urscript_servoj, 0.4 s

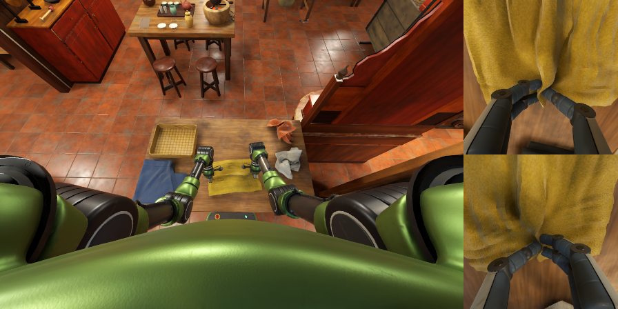R joints -12 9 59 4 -106 7, 406 -145 818, 2 0 -100, 100 9 2, 0, tips 0 -8 144, 12 7 145, -12 6 146. L joints -12 5 64 11 -106 17, 379 137 818, 1 0 -100, -100 -9 -1, 0, tips 0 11 144, 12 -7 146, -12 -7 145. Torso joints 830. Base. Head 0 66. Camera 92 0 1813, 41 0 -91, 0 -100 0
servoj([-0.2081, 0.1578, 1.0244, 0.0757, -1.8510, 0.1153]) # right
rq_move(255) # right
set_thumb([0.000, -0.008, 0.144]) # right
set_index([0.012, 0.007, 0.145]) # right
set_middle([-0.012, 0.006, 0.146]) # right
servoj([-0.2095, 0.0817, 1.1201, 0.1951, -1.8585, 0.2946]) # left
rq_move(254) # left
set_thumb([0.000, 0.011, 0.144]) # left
set_index([0.012, -0.007, 0.146]) # left
set_middle([-0.012, -0.007, 0.145]) # left
set_torso([0.830])
set_base([0.000, 0.000, 0.0000])
set_head([-0.0004, 1.1488])

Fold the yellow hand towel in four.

servoj([-0.2139, 0.0410, 1.2964, 0.0725, -1.9046, 0.1341]) # right
set_thumb([0.000, 0.021, 0.124]) # right
set_index([0.012, -0.017, 0.132]) # right
set_middle([-0.012, -0.018, 0.131]) # right
servoj([-0.2204, -0.0214, 1.3680, 0.1756, -1.8921, 0.3071]) # left
rq_move(255) # left
set_thumb([0.000, -0.021, 0.124]) # left
set_index([0.012, 0.018, 0.132]) # left
set_middle([-0.012, 0.014, 0.133]) # left
set_base([0.000, 0.000, -0.0001])
set_head([0.0021, 1.1487])
